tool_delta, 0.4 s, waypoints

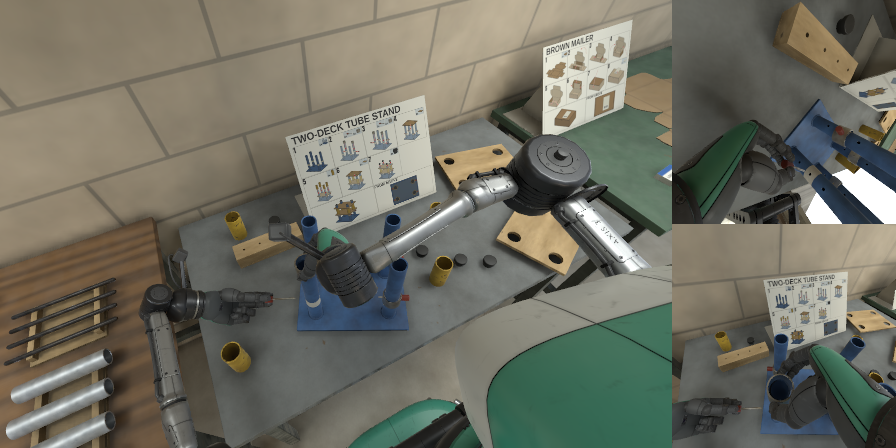R -76 528 314, -50 86 8, 30 9 95, 37, tips 15 20 124, 24 71 125, 6 72 125, -10 43 56, -22 42 51. L -188 680 314, 100 2 1, 2 -94 -33, 5, tips 15 -36 124, 24 -54 125, 6 -57 125, -10 -43 56, -22 -42 51. Base. Camera 770, -3 79 61, 100 4 0

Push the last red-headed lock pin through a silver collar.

R455508580500500500485t501510498i500494499m500494499r500500500l500500500 L500500500500500500495t501490497i498504499m501505498r500500500l500500500 B500500500
